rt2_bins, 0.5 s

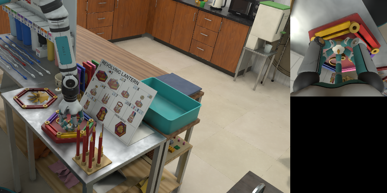R 425 -244 855, 1 0 -100, 26 97 0, 30, tips 0 -23 146, 22 -7 146, 13 18 146, -13 19 146, -22 -7 146. Base. Camera -258 -1159 1715, 70 51 -50, 65 -75 14

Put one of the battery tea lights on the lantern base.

0 128 128 126 128 128 128 230 128 122 131 138 124 134 134 136 134 121 136 134 118 124 134 128 128 128
